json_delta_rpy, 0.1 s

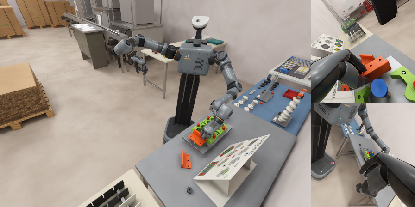R 448 -379 411, 1 0 -100, -8 100 0, 30, tips 17 24 124, 26 70 125, 6 70 124, -13 41 66. L 706 144 132, 0 -11 -99, -82 57 -6, 6, tips 16 -34 124, 24 -56 125, 6 -56 124, -14 -43 56. Base. Camera 1416 -26 898, -77 -19 -61, -25 97 2

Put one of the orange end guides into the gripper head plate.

{"left": {"position": {"x": -0.1, "y": 0.3, "z": -2.9}, "grip": 0.00}}
